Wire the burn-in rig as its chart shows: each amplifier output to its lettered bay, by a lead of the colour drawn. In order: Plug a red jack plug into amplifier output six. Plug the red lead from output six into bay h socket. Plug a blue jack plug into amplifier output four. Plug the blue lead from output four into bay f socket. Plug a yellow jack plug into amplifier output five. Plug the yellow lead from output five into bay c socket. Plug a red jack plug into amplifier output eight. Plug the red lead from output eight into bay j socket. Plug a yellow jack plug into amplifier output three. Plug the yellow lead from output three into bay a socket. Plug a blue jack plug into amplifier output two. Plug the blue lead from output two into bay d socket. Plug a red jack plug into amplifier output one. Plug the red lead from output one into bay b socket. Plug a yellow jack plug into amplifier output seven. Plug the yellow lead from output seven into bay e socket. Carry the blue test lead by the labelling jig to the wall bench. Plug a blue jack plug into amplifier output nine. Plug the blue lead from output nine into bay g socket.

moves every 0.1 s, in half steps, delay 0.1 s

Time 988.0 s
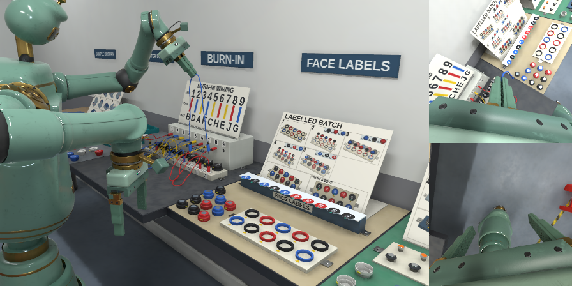C516 R456592424499600501480501402110e422527361 L486531555556582504456534417002e417535591

L483618483498500531500e499546498
L464606468500500524500e493540504
L445594452499500520500e490536506
L436586444497500518500e493530504
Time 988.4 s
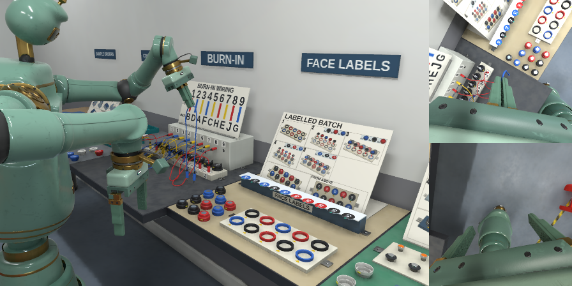C516 R457592424499600501480500402110e422527361 L480556549538593503450523417002e416544591

L432586440499500520500e494528500
L433584441499500520500e498528494
L432582440499502520500e500532487
L429584440499500520500e501536483
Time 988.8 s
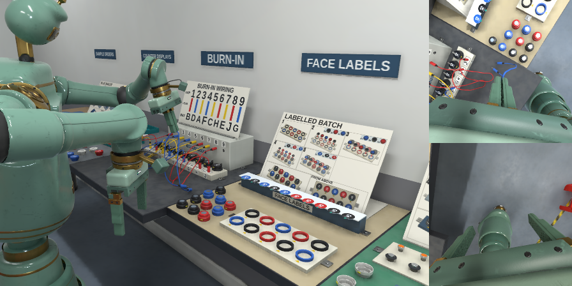C516 R456592424499600501480500402110e422527361 L465575537525597502447515417002e415551590

L429584440499500520500e502540477
L432584440499500520500e501546473
L432580440497500518500e499548469
L435576443499500517500e495550467
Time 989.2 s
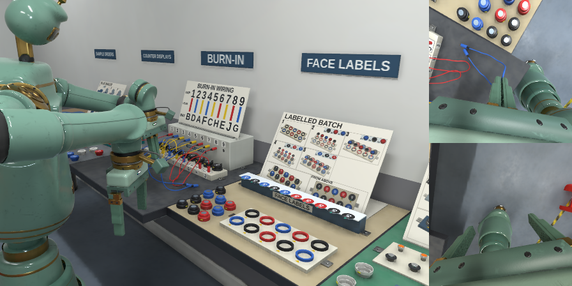C516 R456592424499600501480500402110e422527361 L450594523510599501446507416002e415561584

L443570449497500515500
L460550463498500510500
L476528478500500506518
L489512491501496502500
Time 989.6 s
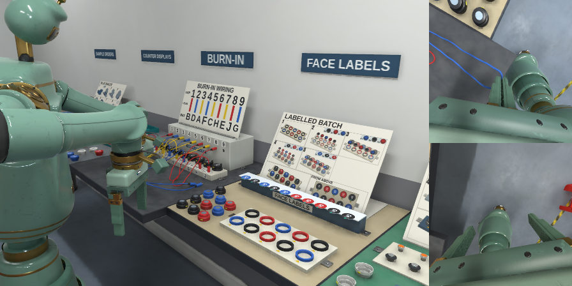C516 R456592424499600501480500402110e422527361 L439608513501600501445501416003e414569578

L497498500502488496500
L504476507506472489500
L512456514511456482500
L529446533513442475500e527422513
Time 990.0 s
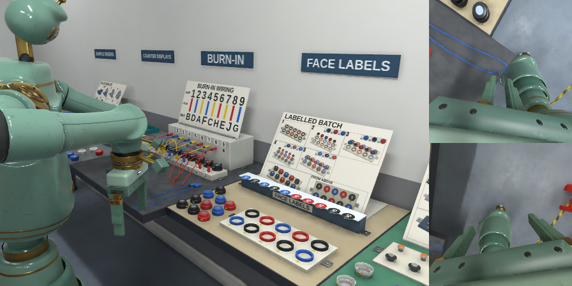C516 R456592424499600501480500402110e422527361 L440605514506600505459507409020e418561579

L547448557514432470500e515424524
L567470580510430465500e498448534
L578492594506430461500e483476541
L582502598503432458500e477502538
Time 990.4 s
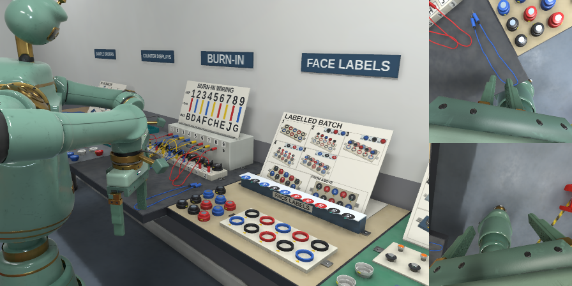C516 R456592424499600501480501402110e422527361 L452597528524595521513518403020e418549586

L581502597502436456500e475514532
L573502588499446459500
L563502575498456464500
L540502550497472476500
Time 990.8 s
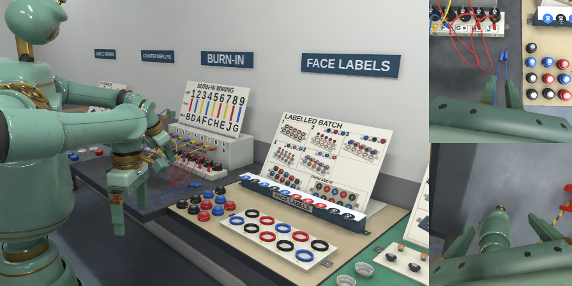C516 R456592424499600501480501402110e422527361 L470597550540584537562505422020e413552592

L518502524500488487500
L506500510500496494500
hold
hold
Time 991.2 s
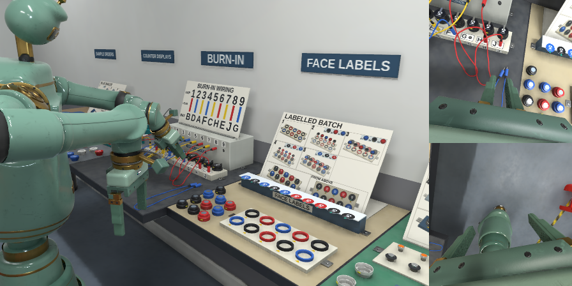C516 R456592424499600501480500402110e422527361 L473598554543582539567501426020e411553593

hold
L512512505502510496500
L526528512505522490500
L538550520508534485500
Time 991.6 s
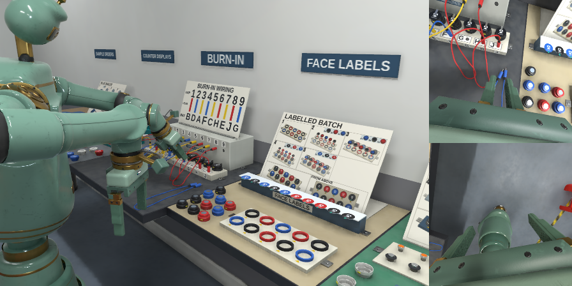C516 R456592424499600501480501402110e422527361 L476601555548579537561500420020e409557595

L545568522513542481500
L533576514511536482500
L515570505506522489500e480526507
L504548502503510495500e490514501
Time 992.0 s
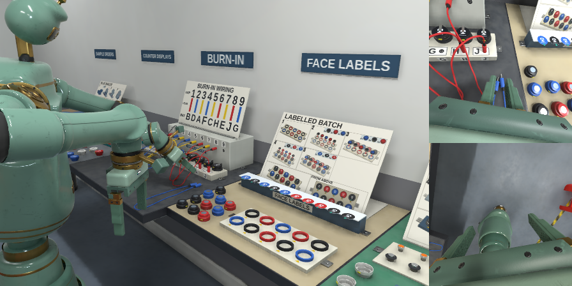C516 R456592424499600501480500402110e422527361 L483616558564571529540502408020e403565597

L500528500e494508500
hold
hold
hold
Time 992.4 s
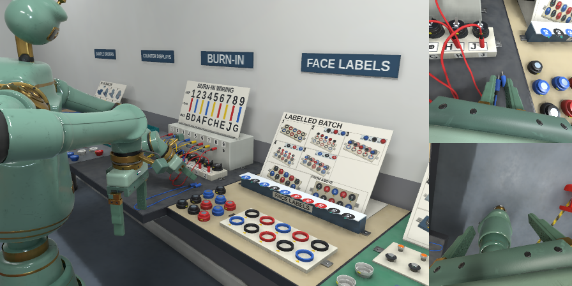C516 R456592424499600501480500402110e422527361 L483620558565570529539502408020e402566597

hold
hold
hold
L498498501
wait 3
L490508498
L480516496
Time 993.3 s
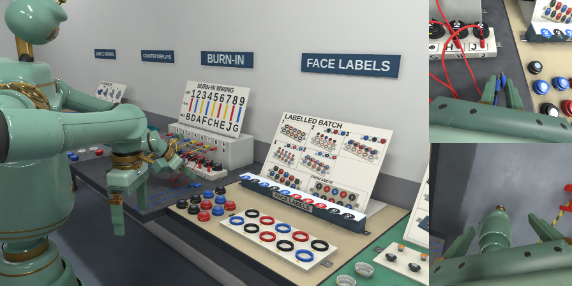C516 R456592424499600501480500402110e422527361 L483620558565570529539502408020e402566597

L476522494
L479526494
L496524498
L511520504
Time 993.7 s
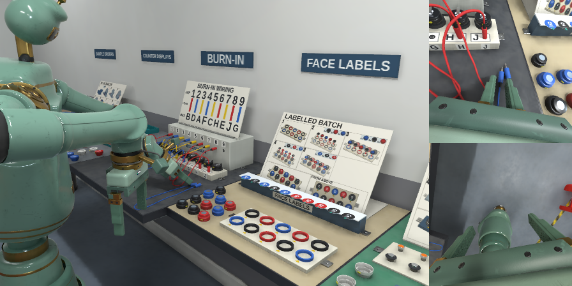C516 R456592424499600501480500402110e422527361 L478625557565570529539502408020e400569597

L519510507
L519502507
L512500505
L505502503500498500500
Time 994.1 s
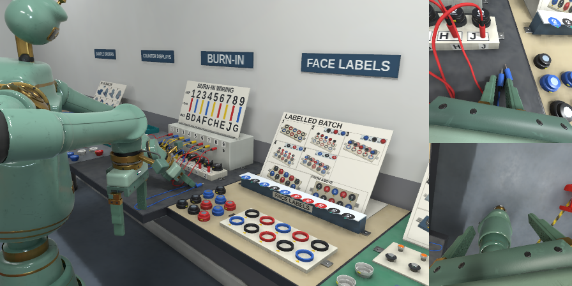C516 R456592424499600501480501402110e422527361 L482627558565570529539502408020e401569596

L504504502
hold
hold
L501504502500500500480
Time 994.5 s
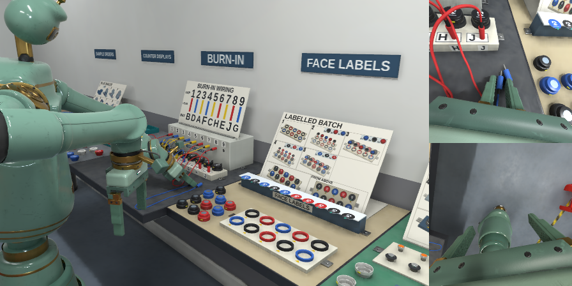C516 R456592424499600501480501402110e422527361 L483627558565570529539501408020e402569595

hold
hold
hold
L497502500
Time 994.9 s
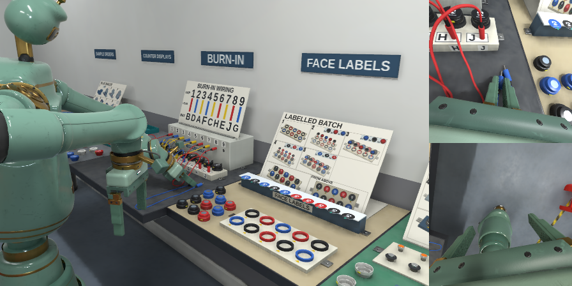C516 R456592424499600501480501402110e422527361 L483627558565570529539501408010e401570595

L486502496
L472498490e495500507
L467490486
L474478488
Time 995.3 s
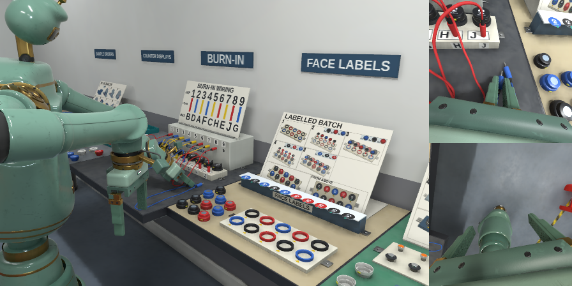C516 R456592424499600501480501402110e422527361 L478626557565570529539501408010e400570597

L486448493
L497418500500498500500
L502400509500490503500e516460510
L510394521500480503500e524454503
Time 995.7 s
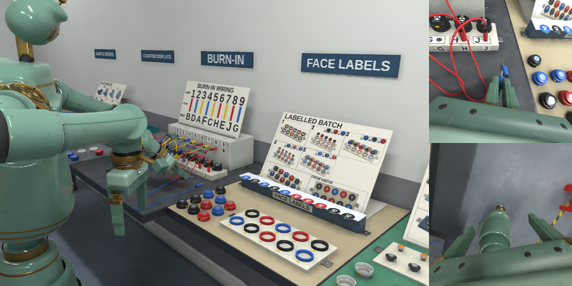C516 R456592424499600501480501402110e422527361 L477613556565570529541501409010e401564599

L528412545500472500500e524460497
L546440571502466499500e522470494
L557466591502470499500e514474498
L564486598502478499500e508478501
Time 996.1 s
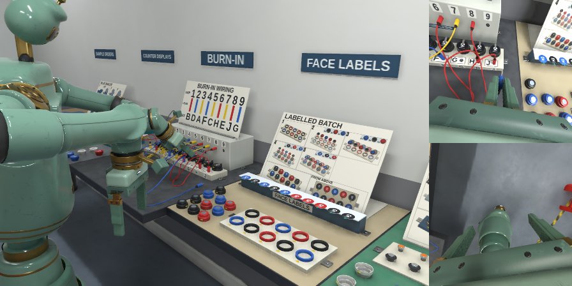C516 R456592424499600501480500402110e422527361 L486597571555571544561501421011e405557599

L568496600502488499500e505482503
L568498597e505484503
L561504585499500498500e504490499
L549514569e508496493
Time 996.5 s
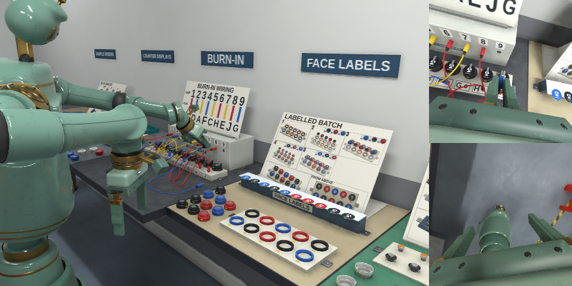C516 R456592424499600501480500402110e422527361 L499597590552571548566502425011e407554598

L529536543e505508490
L516552521
L511544509
L508526506
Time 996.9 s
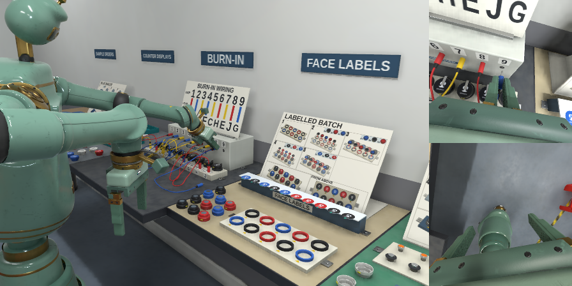C516 R456592424499600501480500402110e422527361 L505605598552571547566501425011e409556596

L504512502
L500504500
L500500500
hold
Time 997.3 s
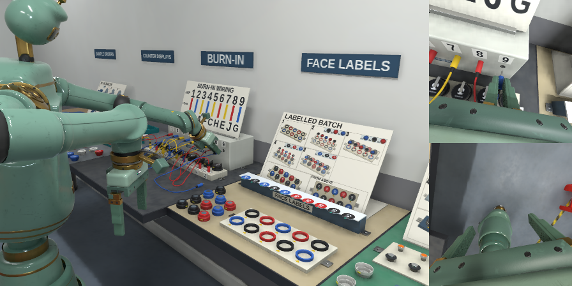C516 R456592424499600501480500402110e422527361 L506608599553571547566501425011e409557595

hold
hold
L503496503
L505496506
L509496508
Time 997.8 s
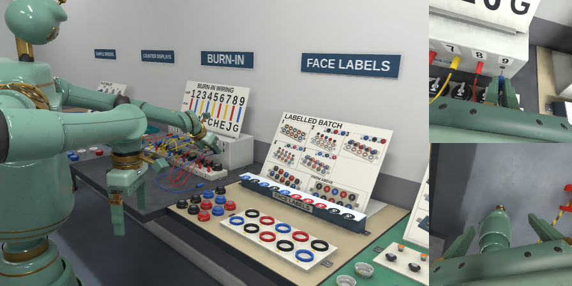C516 R456592424499600501480500402110e422527361 L507608600553571547566501425011e409557595

L511498509
L508498509502500499500
L507498505
L505498503
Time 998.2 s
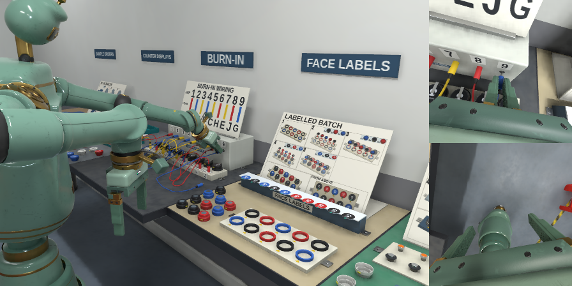C516 R456592424499600501480501402110e422527361 L508607601553570548566502425010e410557593

hold
hold
L509498508
L517498514
L519498516
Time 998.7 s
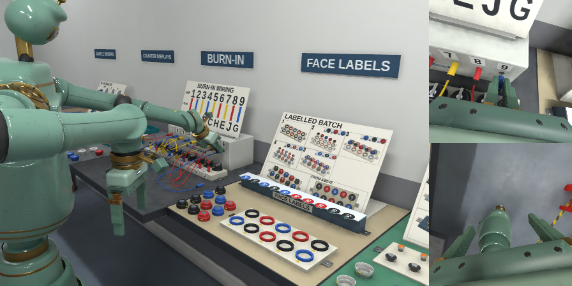C516 R456592424499600501480501402110e422527361 L509607602552571547566502425011e411556592

L521498519
L515498514
hold
hold
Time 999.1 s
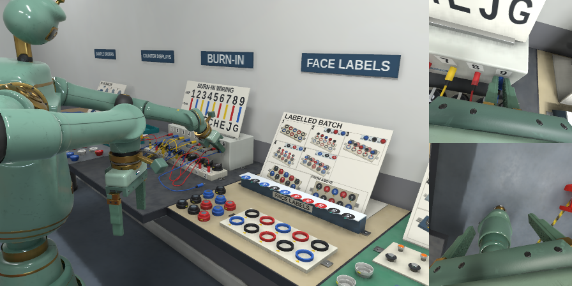C516 R456592424499600501480501402110e422527361 L511607603552571547566502425011e412556591

L504500505
L497498500
L497498497
L497498497
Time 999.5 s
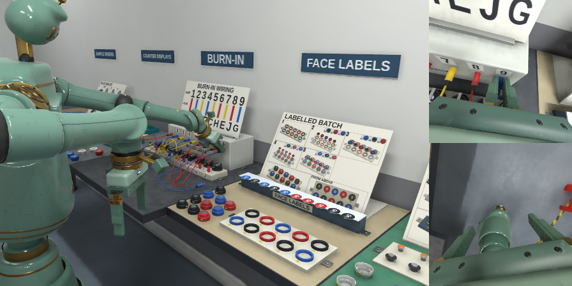C516 R457592424499600501480500402110e422527361 L511607603553570548566501425011e412556592

hold
hold
L497498497500500500510
hold
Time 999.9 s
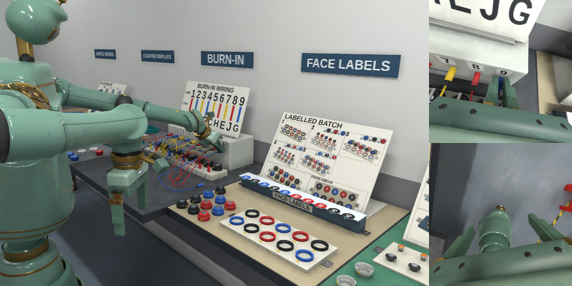C516 R457592424499600501480500402110e422527361 L511607603553570548566502425011e412556592

hold
hold
L497498500
L487486491
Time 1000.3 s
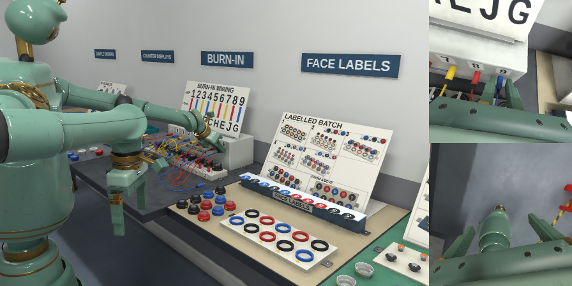C516 R456592424499600501480500402110e422527361 L510607603553570548566502425021e411556592

L477470480
L469460474497500503500e487482525
L466458466495498504500e488480523
L467470452495498507500e495488510
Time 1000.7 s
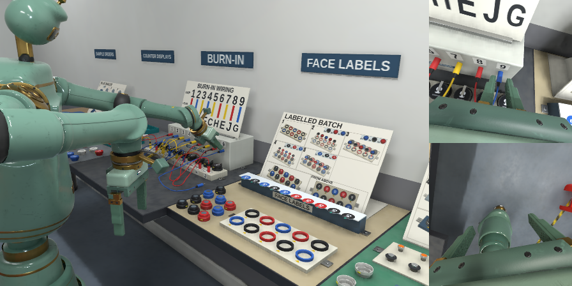C516 R456592424499600501480500402110e422527361 L504599597552571547566501425021e408554597

L466486437494498508500
L461496412494498508500
L452500393494498508500
L448498389494498508500
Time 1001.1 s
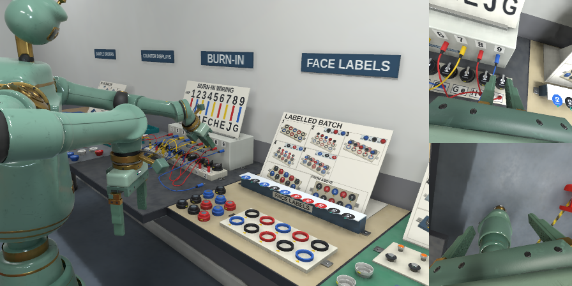C516 R456592424499600501480500402110e422527361 L495598579548576544567501426021e409555595

L448498389492498509500e523502469
L454500395494498508500e528498465
L459500406495498507500
L469500434497498505500
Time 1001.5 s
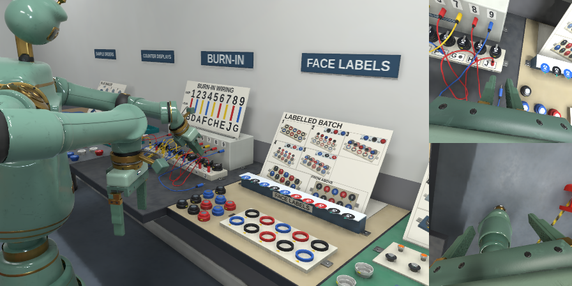C516 R456592424499600501480500402110e422527361 L486598558544580541567501426021e414556589

L483500462497498503500
L491500484
L496500495
hold
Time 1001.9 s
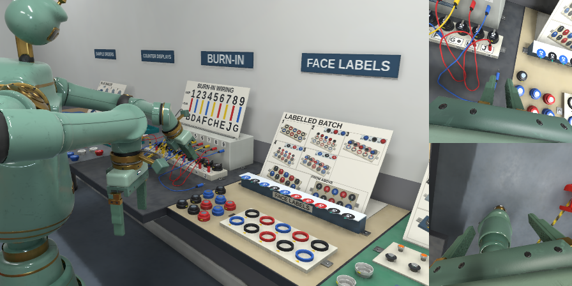C516 R456592424499600501480500402110e422527361 L483598551542581540568501427021e416556586

hold
L507512508503500497500
L516528515508500493500
L524550522512500487500
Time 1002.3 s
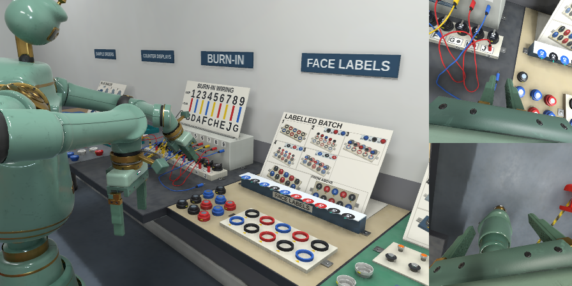C516 R456592424499600501480500402110e422527361 L486602553545578544568501427021e416557586

L527568525516500481500
L517574517512500487500
L508570509506502492500
L503548503503502495500e496514493
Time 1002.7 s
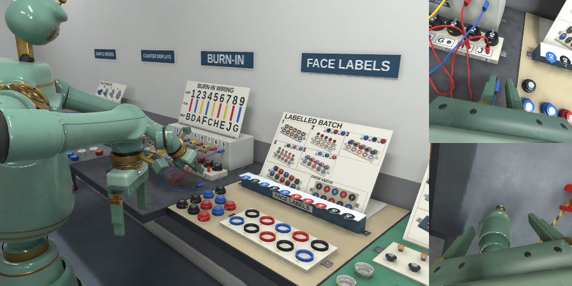C516 R456592424499600501480500402110e422527361 L489618557551571549568501427021e413566583

L500524500
L499510498
hold
hold
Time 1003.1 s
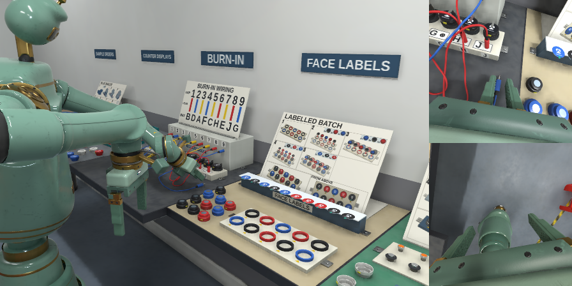C516 R456592424499600501480500402110e422527361 L489620557552570549568501427021e413566582

hold
L498514501
L498528501
L497530500
L499526498
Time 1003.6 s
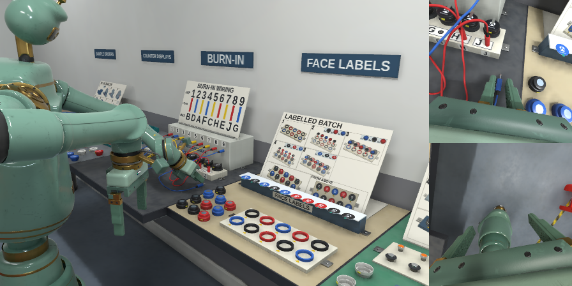C516 R456592424499600501480500402110e422527361 L489625557552570549568501427021e413568581

L499518498
L500510500500500500479
hold
hold
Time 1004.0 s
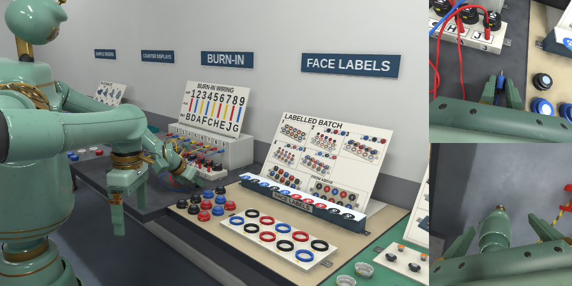C516 R456592424499600501480501402110e422527361 L489627557552570549568501427010e413569580

hold
L498498501
L498482501
L498458501
L500426500504506505500e509466519
